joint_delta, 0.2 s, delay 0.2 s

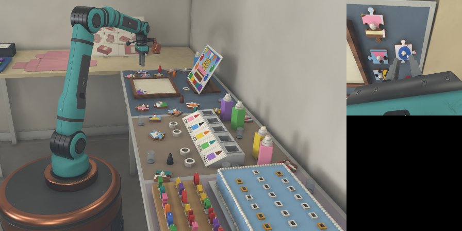R joints -31 16 92 0 72 40, 699 390 65, 0 0 -100, 15 99 0, 27. Base. Camera -400 -1533 710, 52 74 -41, 82 -57 2

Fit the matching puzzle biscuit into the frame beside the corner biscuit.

R500503521500477501500 B500500500
